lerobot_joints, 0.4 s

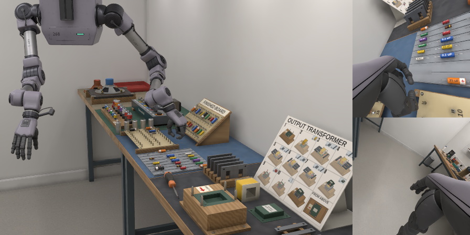R joints 26 -12 61 164 51 -172, 620 -38 901, 0 -1 -100, 100 0 0, 96, tips 15 -12 123, 26 105 124, 5 106 125, -16 106 122, -40 102 103. L joints -27 38 96 3 -61 79, 283 551 859, -9 -8 -99, -47 -87 12, 4, tips 15 -33 108, 22 -60 110, 5 -44 74, -11 -40 66, -27 -37 59. Torso joints 606. Base. Camera 2275 601 1516, -96 -2 -27, -3 100 1
{"right_j1.pos": 26.4, "right_j2.pos": -12.3, "right_j3.pos": 61.3, "right_j4.pos": 163.8, "right_j5.pos": 51.3, "right_j6.pos": -172.4, "right_grip.pos": 100, "right_thumb_x.pos": 15.0, "right_thumb_y.pos": -12.0, "right_thumb_z.pos": 123.1, "right_index_x.pos": 25.9, "right_index_y.pos": 105.4, "right_index_z.pos": 124.4, "right_middle_x.pos": 5.0, "right_middle_y.pos": 106.3, "right_middle_z.pos": 125.3, "right_ring_x.pos": -16.1, "right_ring_y.pos": 106.2, "right_ring_z.pos": 121.7, "right_little_x.pos": -39.7, "right_little_y.pos": 102.0, "right_little_z.pos": 103.2, "left_j1.pos": -26.8, "left_j2.pos": 37.7, "left_j3.pos": 96.2, "left_j4.pos": 3.2, "left_j5.pos": -61.0, "left_j6.pos": 79.3, "left_grip.pos": 4, "left_thumb_x.pos": 15.4, "left_thumb_y.pos": -32.9, "left_thumb_z.pos": 108.4, "left_index_x.pos": 22.1, "left_index_y.pos": -60.2, "left_index_z.pos": 109.6, "left_middle_x.pos": 5.0, "left_middle_y.pos": -43.6, "left_middle_z.pos": 73.9, "left_ring_x.pos": -11.3, "left_ring_y.pos": -40.1, "left_ring_z.pos": 65.7, "left_little_x.pos": -27.0, "left_little_y.pos": -37.4, "left_little_z.pos": 59.1, "t1.pos": 606.3, "forward.pos": 0.0, "left.pos": 0.0, "turn_left.pos": 0.0}

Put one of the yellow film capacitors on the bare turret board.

{"right_j1.pos": 26.4, "right_j2.pos": -12.2, "right_j3.pos": 61.2, "right_j4.pos": 163.8, "right_j5.pos": 51.4, "right_j6.pos": -172.4, "right_grip.pos": 100, "right_thumb_x.pos": 15.0, "right_thumb_y.pos": -12.0, "right_thumb_z.pos": 123.1, "right_index_x.pos": 25.9, "right_index_y.pos": 105.4, "right_index_z.pos": 124.4, "right_middle_x.pos": 5.0, "right_middle_y.pos": 106.3, "right_middle_z.pos": 125.3, "right_ring_x.pos": -16.1, "right_ring_y.pos": 106.2, "right_ring_z.pos": 121.8, "right_little_x.pos": -39.7, "right_little_y.pos": 102.0, "right_little_z.pos": 103.2, "left_j1.pos": -7.9, "left_j2.pos": 33.5, "left_j3.pos": 78.2, "left_j4.pos": -0.6, "left_j5.pos": -63.3, "left_j6.pos": 80.0, "left_grip.pos": 5, "left_thumb_x.pos": 15.2, "left_thumb_y.pos": -32.3, "left_thumb_z.pos": 108.4, "left_index_x.pos": 22.2, "left_index_y.pos": -60.5, "left_index_z.pos": 109.6, "left_middle_x.pos": 5.0, "left_middle_y.pos": -43.6, "left_middle_z.pos": 73.8, "left_ring_x.pos": -11.6, "left_ring_y.pos": -40.3, "left_ring_z.pos": 65.1, "left_little_x.pos": -27.2, "left_little_y.pos": -37.3, "left_little_z.pos": 59.2, "t1.pos": 606.3, "forward.pos": 0.0, "left.pos": 0.3, "turn_left.pos": 0.0}
